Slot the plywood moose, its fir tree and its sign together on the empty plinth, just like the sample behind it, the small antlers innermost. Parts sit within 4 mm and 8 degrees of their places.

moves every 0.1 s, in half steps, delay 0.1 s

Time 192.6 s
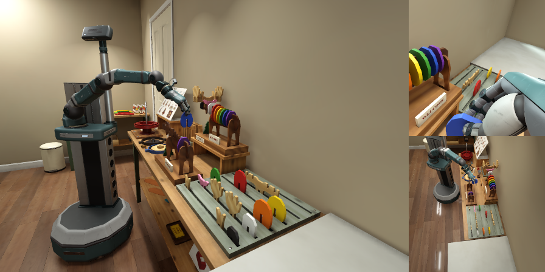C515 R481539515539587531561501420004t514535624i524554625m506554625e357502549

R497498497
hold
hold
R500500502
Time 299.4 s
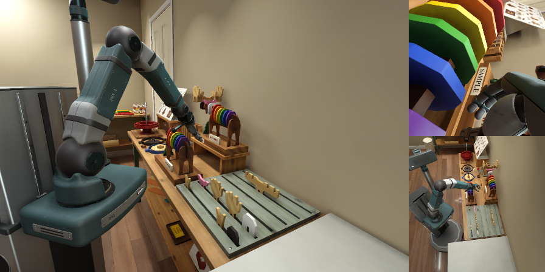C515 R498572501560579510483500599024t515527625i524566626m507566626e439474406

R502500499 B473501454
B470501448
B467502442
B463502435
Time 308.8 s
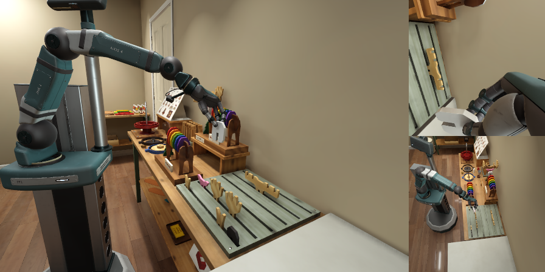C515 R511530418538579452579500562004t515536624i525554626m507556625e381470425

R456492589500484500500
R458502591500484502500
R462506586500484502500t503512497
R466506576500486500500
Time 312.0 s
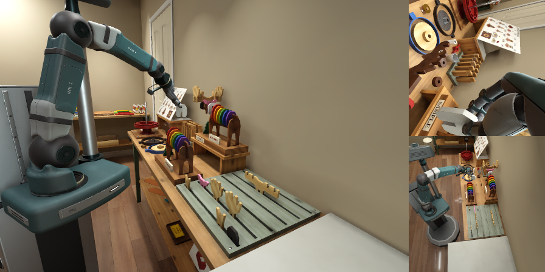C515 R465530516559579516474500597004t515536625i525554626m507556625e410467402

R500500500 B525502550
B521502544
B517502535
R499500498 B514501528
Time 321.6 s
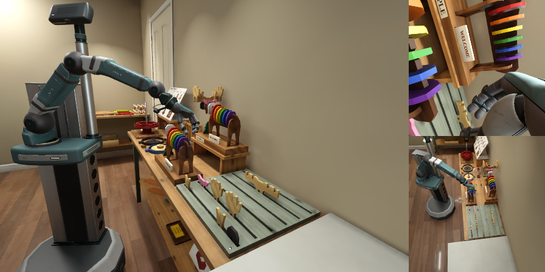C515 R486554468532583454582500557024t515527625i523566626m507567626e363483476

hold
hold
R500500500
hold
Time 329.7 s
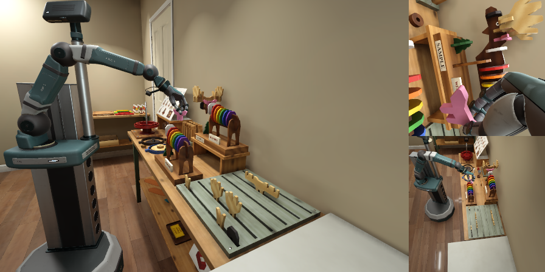C515 R474536497539585464567500574004t514536625i524555626m506556625e352474471

B549502552
B554503557
R500500498500500500500 B557503561
B561504565
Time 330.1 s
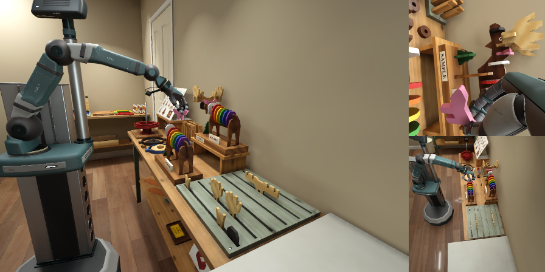C515 R474536503545585471553500585004t514536625i524555626m506556625e359474456

B564504569
R500500500 B567504572
B570505574
R500500502 B571505577
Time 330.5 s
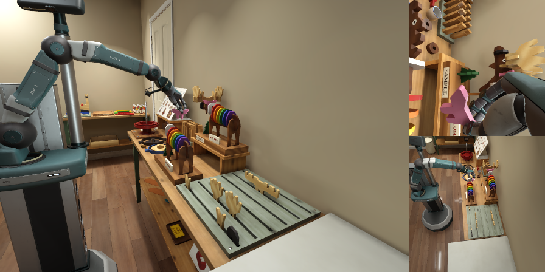C515 R473536510550585482534500594004t514536625i524555626m506556625e370474439

B571505576
Rt503512496m500495498 B572505576
B572506577
B571506575
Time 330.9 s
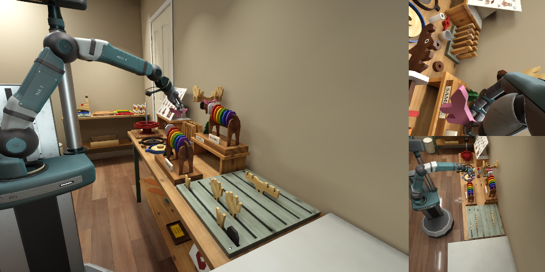C515 R469536517553585494511500599004t515536625i524555626m506556625e386474424

B569505572
B566505569
B563505568
B561504564
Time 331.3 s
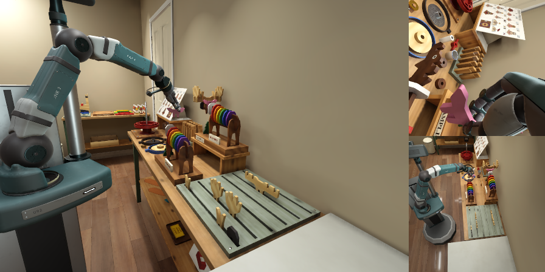C515 R465536523552585506488500599004t515536625i524555626m507556625e404474414

R500500500 B557504558
B552504554
B546503548
R498500501 B541503541
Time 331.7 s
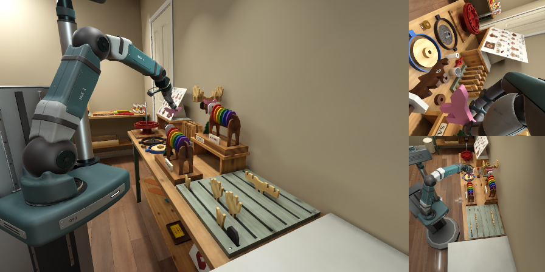C515 R460536527550585516470500595004t515536625i524555626m507556625e420474409

B536502535
B531502528
R500500500 B524501521
B518501514
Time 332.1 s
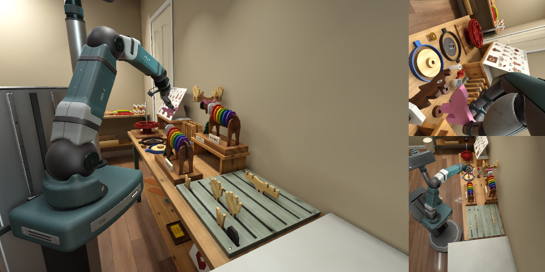C515 R456536530548585521459500591004t515536625i524555626m507556625e430474408

R500498500 B511501508
hold
R499500498
hold
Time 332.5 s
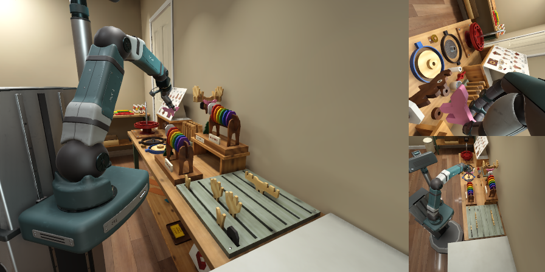C515 R458536529548585522458500591004t515536625i524555626m507556625e432474407

hold
hold
hold
hold
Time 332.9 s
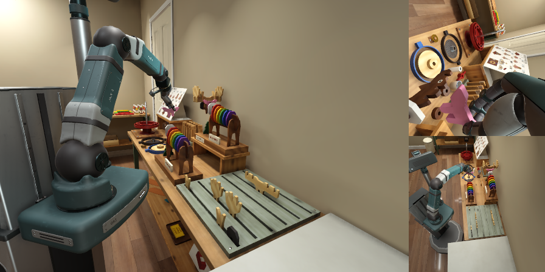C515 R457536529548585522457500591004t515536625i524555626m507556625e432474407

hold
hold
R487514510503500501500
R479528520504498502500
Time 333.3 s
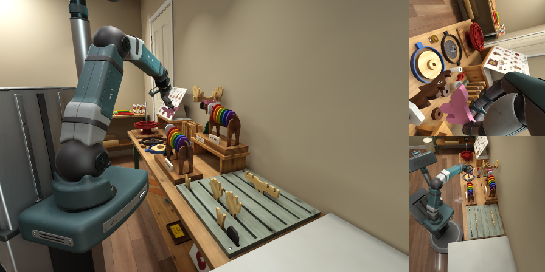C515 R457536530548585523457500590004t515536625i524555626m507556625e432475408

R481536519
R488534512504500502500
R493520504
hold
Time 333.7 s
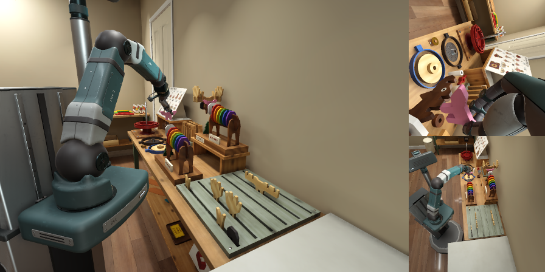C515 R453544533546585525457497590004t515536625i524555626m507556625e431476411

R499500498
hold
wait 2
R500504500497500499500
R500508500496500500500
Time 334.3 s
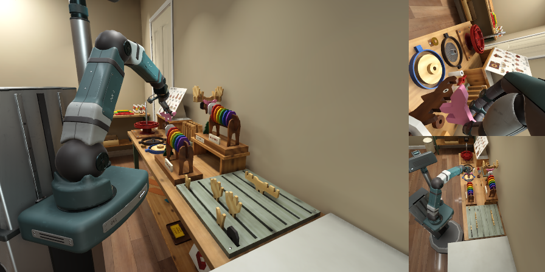C515 R453544533546585525457497590004t515536625i524555626m507556625e431476411

R502512499
R502512499
R499514498
R499516498
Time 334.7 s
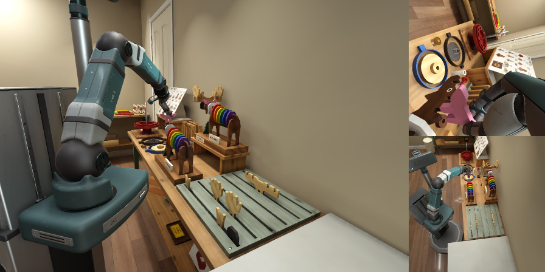C515 R453546533546585523457499590004t515536625i524555626m507556625e432477412

R500520500
R500524500
R500522500
R500514500
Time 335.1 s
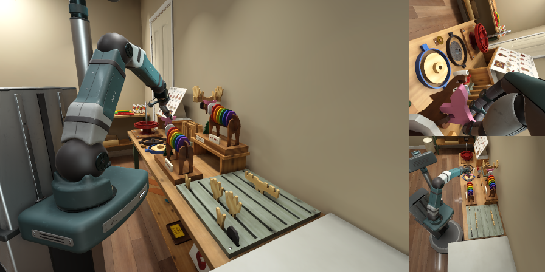C515 R453551533546586523457499590004t515536625i524555626m507556625e432478413

R500510500
R499508498
R499506498
hold
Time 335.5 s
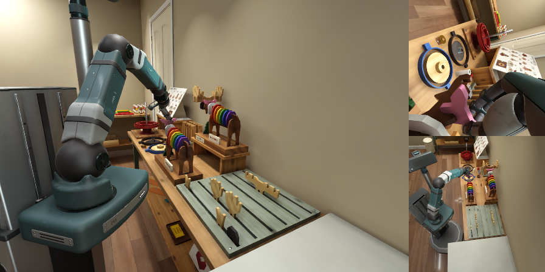C515 R453553533546586523457499590004t515536625i524555626m507556625e432478413

hold
hold
Rt501506498i499496499m500498499
Rt499500500i500499500m500499500
Rt500498500i500502500m500502500
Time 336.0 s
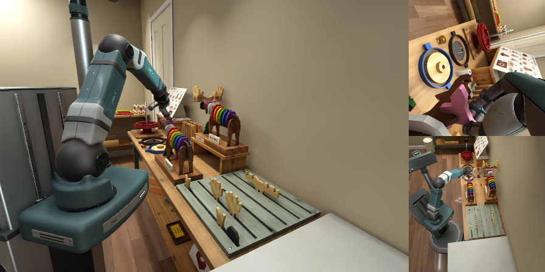C515 R453554533546586523457499590005t515536625i524555626m507556626e432478413

Rt500496500i500505500m500504500
Rt500495499i500508499m500506499
Rt500497500
Rt501500500i500503500m500502500
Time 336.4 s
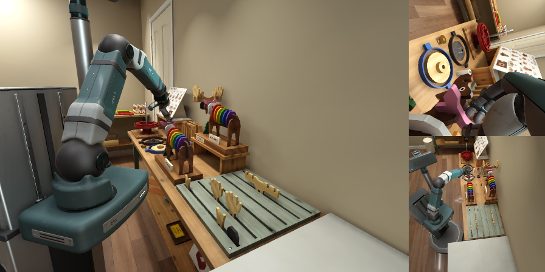C515 R453554533546586523457499590015t515531624i524561626m507561625e432478413

hold
Rt500501500i500499500
hold
hold
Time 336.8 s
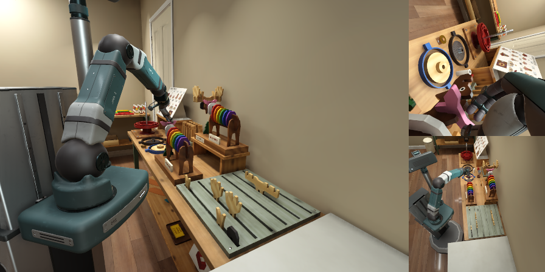C515 R453554533546586523457499590016t515531625i524562626m507562625e432478413

hold
R500488500t500496500i500504500m500505500
R502468499
R510456497503496493500
R519456493509490483500
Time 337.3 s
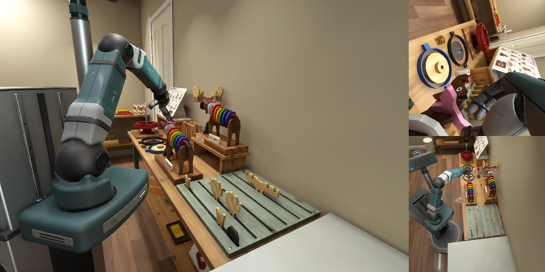C515 R454549533547585524456499590022t515528625i524566626m507566625e432477411

R527464491513488478500
R532470490515486475500
R532478490512488474500
R527484491512490477500
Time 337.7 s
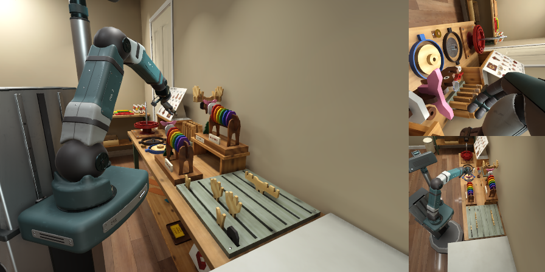C515 R460541532558573536448499585024t515528625i524566626m507567625e432474406

R519490493509494483500
R510494497
hold
hold
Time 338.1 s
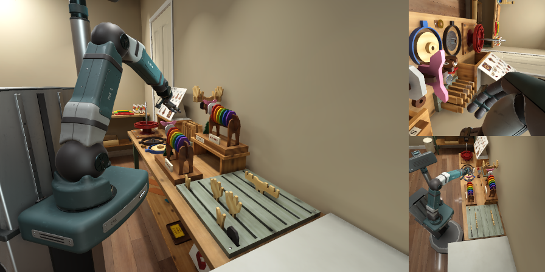C515 R463539531563566542444500583024t515528625i524566626m507567625e432473404

hold
B499500498
B497500494
B495500488
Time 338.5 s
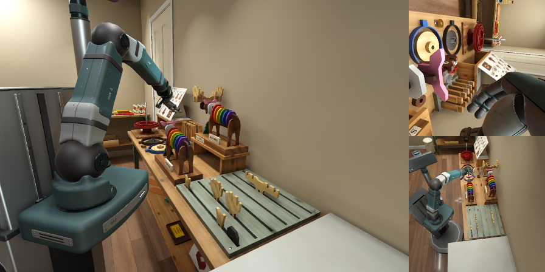C515 R465539530563566541445500584024t515528625i524566626m507567625e432473404

B492500483
B489500477
R502500499 B487500472
B485500467
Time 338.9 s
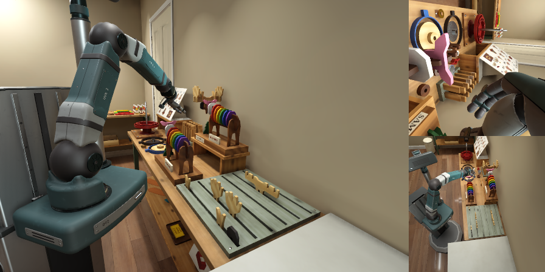C515 R473539527566566536452500588024t515528625i524566626m507567625e431473403

B483500461
B480501455
B478501450
B477501447
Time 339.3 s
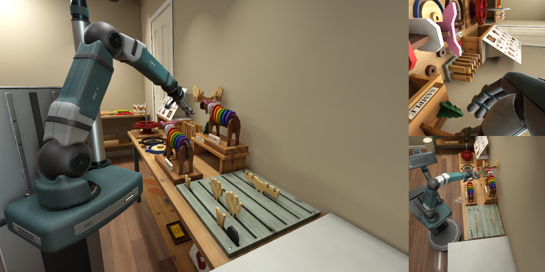C515 R488539518571566525466500594024t515527625i524566626m507567625e427473403

R500500500 B475501444
R501500499 B473501439
B472501435
B471501431
